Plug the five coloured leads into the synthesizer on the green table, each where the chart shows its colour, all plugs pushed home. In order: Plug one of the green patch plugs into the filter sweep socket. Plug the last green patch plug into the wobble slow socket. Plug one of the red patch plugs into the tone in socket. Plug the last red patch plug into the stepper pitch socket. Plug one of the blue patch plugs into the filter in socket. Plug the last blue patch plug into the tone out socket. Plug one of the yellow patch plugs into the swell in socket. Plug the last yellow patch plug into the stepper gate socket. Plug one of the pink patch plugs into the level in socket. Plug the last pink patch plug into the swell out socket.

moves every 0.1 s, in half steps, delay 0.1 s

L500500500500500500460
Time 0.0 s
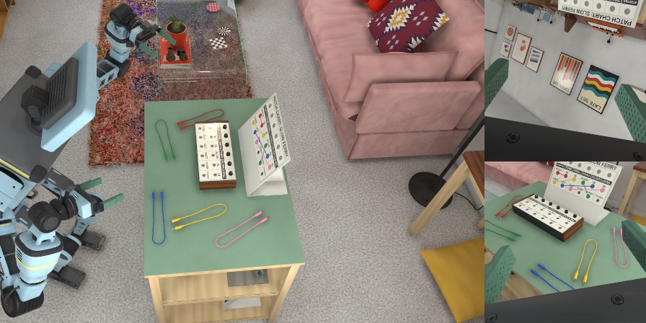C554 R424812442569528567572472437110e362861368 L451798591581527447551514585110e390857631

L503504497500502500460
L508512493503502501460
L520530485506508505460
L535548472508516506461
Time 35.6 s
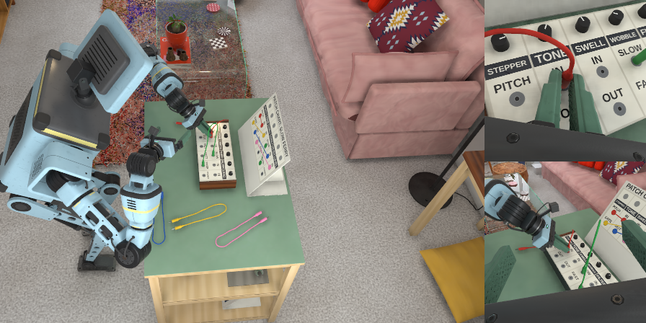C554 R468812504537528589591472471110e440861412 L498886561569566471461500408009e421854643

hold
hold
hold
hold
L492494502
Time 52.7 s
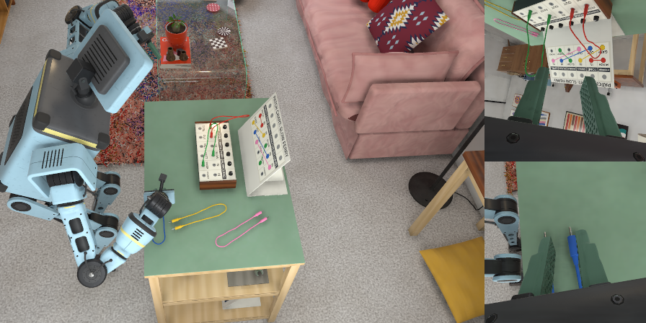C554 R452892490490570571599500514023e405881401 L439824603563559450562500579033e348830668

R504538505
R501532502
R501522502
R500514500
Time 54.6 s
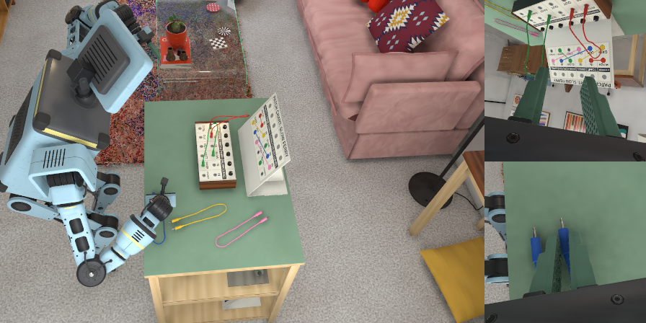C554 R453897491490570571599500513010e405882402 L439824603563559450562500579033e348830668

R520382510497524524500
R531368518496538539500
R539362523493548550500
R544360528493556557500
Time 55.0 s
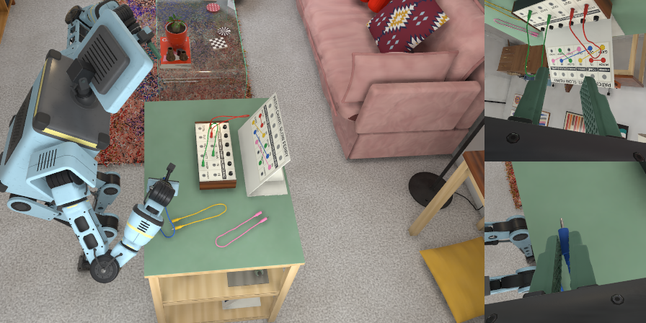C554 R458869494490570571597523490010e427872407 L439824603563559450562500579033e348830668

R549362529492560561500
R549374529492562561500
R549390529492562561500
R548420527492562561500
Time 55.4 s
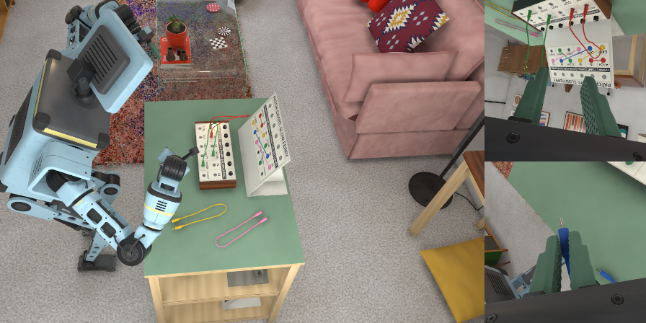C554 R468840500490571570564559450010e447854417 L439824603563559450562500579033e348830668

R548448527491562559500
R551474528491562559500e527470533
R551490528491562559500
R549500529491562559500
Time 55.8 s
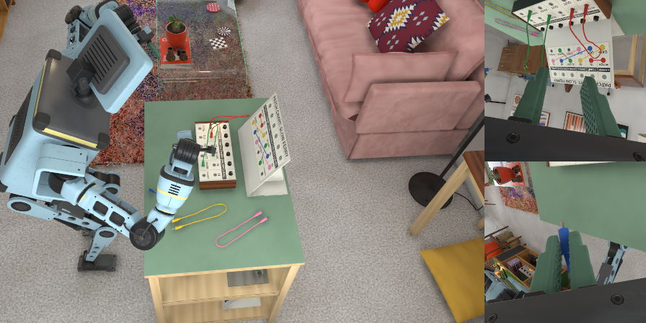C554 R479830506490571570503571429010e454845425 L439824603563559450562500579033e348830668

R548500527491562559500
R548500527491562559500
R549502529491562559500
R551510528491562559500
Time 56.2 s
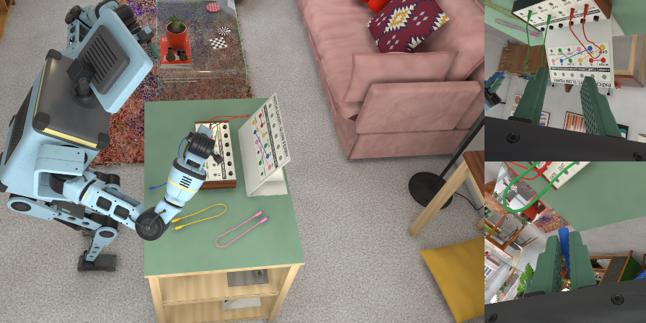C554 R490830512490571570442553438010e457841431 L439824603563559450562500579033e348830668

R550526526491562559500
R546552525492558555500
R541580523492552549500
R530600516495538537500
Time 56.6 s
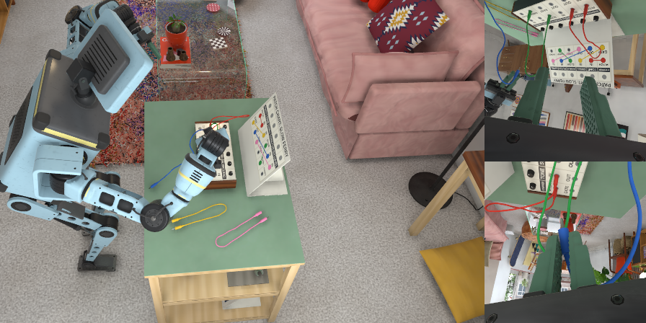C554 R501839518490572569406516471010e459842436 L439824603563559450562500579033e348830668

R520610510496524522500
R509612503499512511500
R503610501
R500596500500502500500
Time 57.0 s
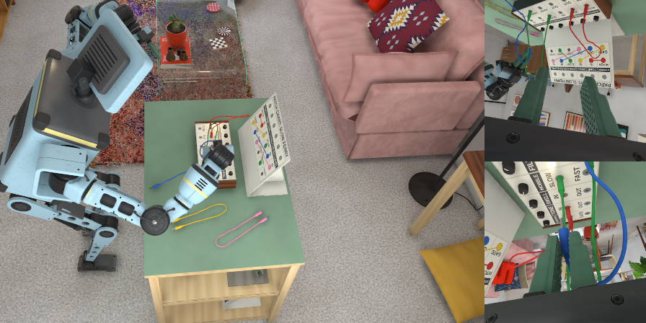C554 R504860520490572569401500486010e457851435 L439824603563559450562500579033e348830668

R500576500
R500548500
R500524500
R501508497
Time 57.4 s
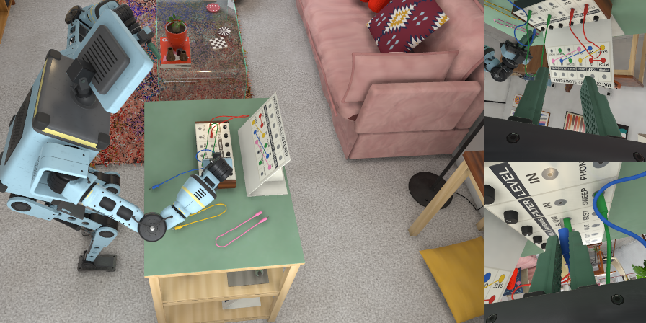C554 R504876520491572569401500487010e453859434 L439824603563559450562500579033e348830668

hold
R500500500
hold
hold
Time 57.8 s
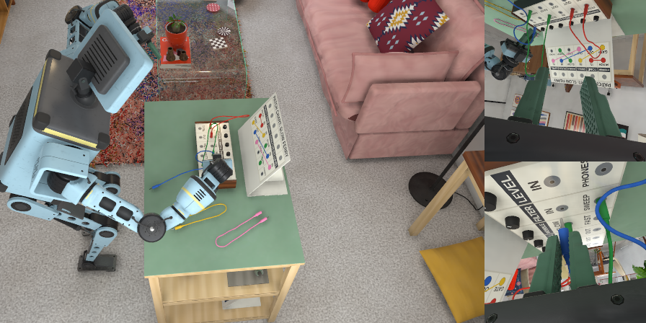C554 R504878520491572569401500487010e453859434 L439824603563559450562500579033e348830668

R499500503
R498502507
R498508513
R497510518
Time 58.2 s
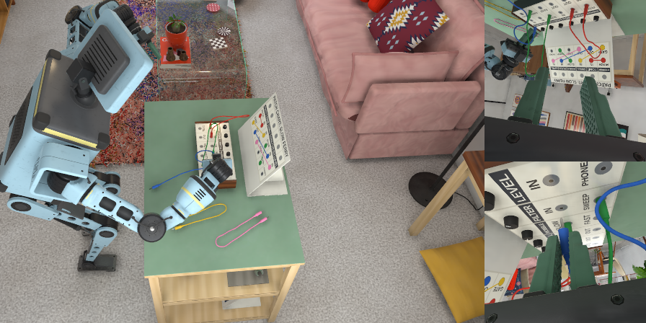C554 R504878521491572569401500487010e453860434 L439824603563559450562500579033e348830668

R497512518
R497514511
R499516504
R501514502
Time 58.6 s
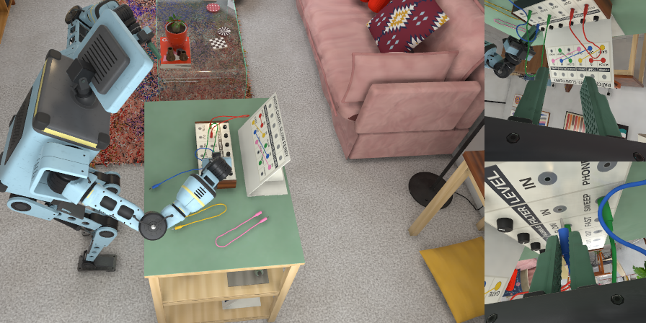C554 R503880524491572569401500487010e453861436 L439824603563559450562500579033e348830668

R501514502
R500514500
R500512500
R500514500
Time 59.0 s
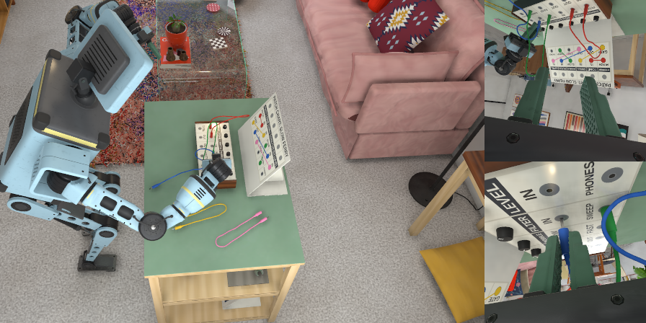C554 R503883524491571569401500487010e453862436 L439824603563559450562500579033e348830668

hold
hold
hold
hold
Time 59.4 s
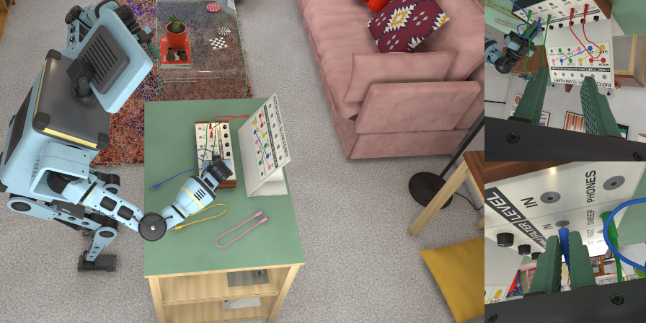C554 R503885524491572569401500487010e452863436 L439824603563559450562500579033e348830668

R500508500
R500514500
R500520500
R500524500
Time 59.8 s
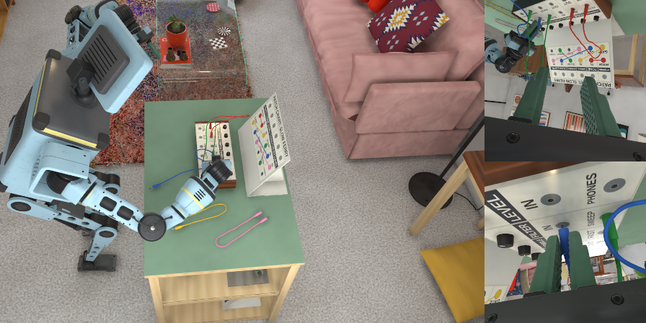C554 R503885524491571570401501487010e452863436 L439824603564559450562500579033e348830668

R500528500
R500530500
hold
hold
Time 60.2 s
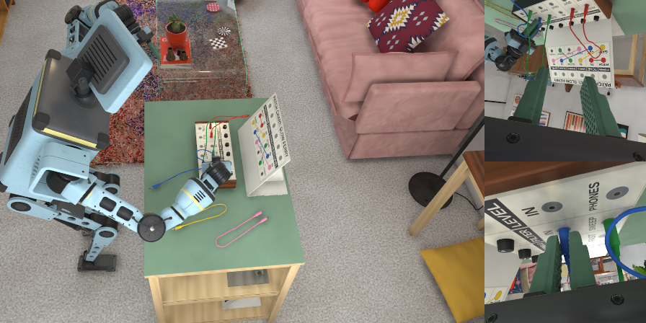C554 R504886524491570571401501487010e452864436 L439824603564559450562500579033e348830668

hold
R498514501
R498504501
hold
R498502501498500501512 L500500500
hold
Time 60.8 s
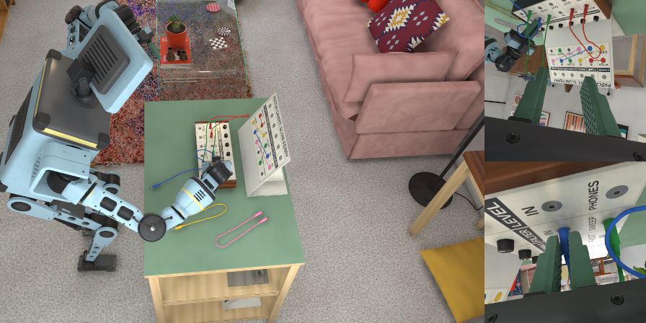C554 R504886524491571570401500487010e452864436 L439824603563559450562500579033e348830668

R500502500
hold
hold
hold
R500492494
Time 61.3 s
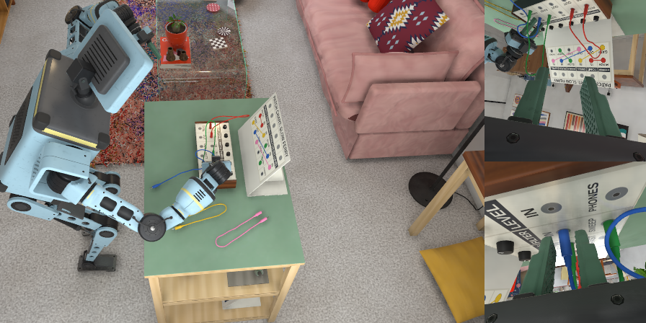C554 R503887524491571569401500487022e452864436 L439824603563559450562500579033e348830668

R502482487
R504474478
R502468474 L499500498
R503462476 L501500491500506500500
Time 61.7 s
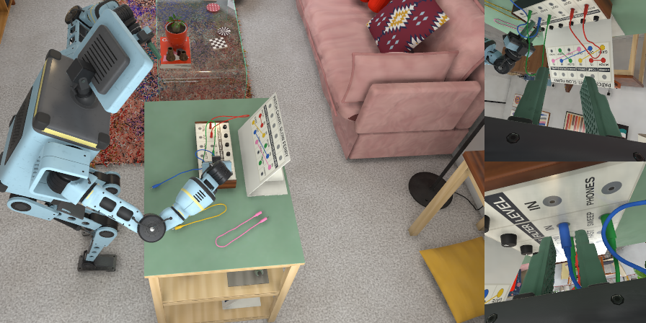C554 R504883521491571569401500487022e452862434 L439824603563559450562500579033e348830668

R504454478 L503500476503514501500
R503434484 L506500446505534503500
R501410489500498500512 L508500413506554505500
R498392488498496494500 L509502390508566506500
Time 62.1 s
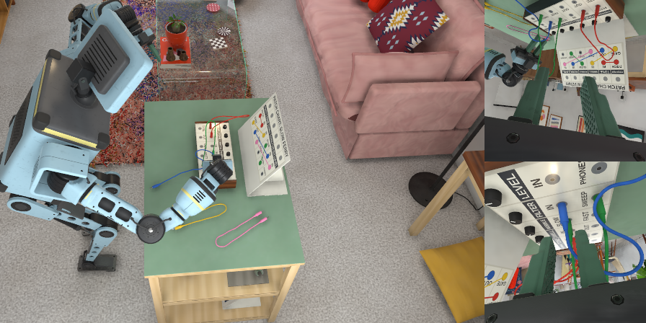C554 R504872517491571569401500487022e453857432 L439824597556560443572499570033e354827669

R494378481497494484500e515446495 L510506379510574505500
R486370456495486464500 L511518375512576505500e657444473
R478374429491478444500 L510532373511576503500
R472386412487472431500 L510554373513578500500
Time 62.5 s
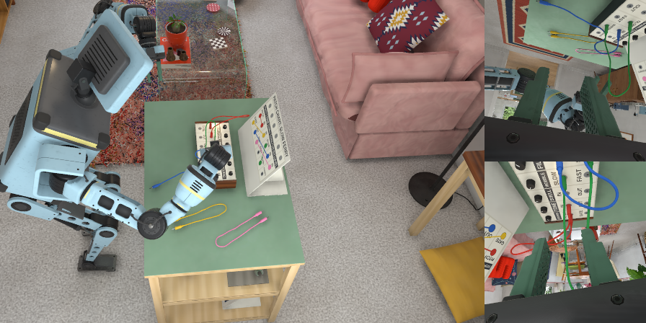C554 R503846511497574567403514481034e456845429 L442826572517567428597500523033e384816667

R470406407479468427500 L510576373512578498500
R470440407473468427500 L511592377510574497500e658514389
R470470407469468430500 L510602379509572495500e642524373
R470488407464468434500 L510608379510574493500e628536353
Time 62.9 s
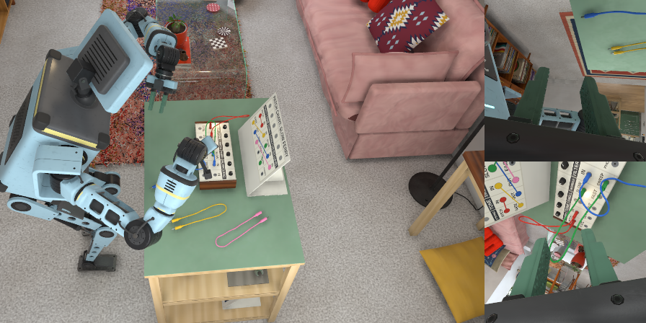C554 R497826492525577558430556455034e449835414 L444842544476573436594500465033e421814647

R471496408459468435500 L510608379510574491500e609544335
R471500408454470439500 L509610384510570491500e584548327
R471500408450470442500 L509608388507568489500e557546323
R470500407445470444500 L506602408505556490500e532544343
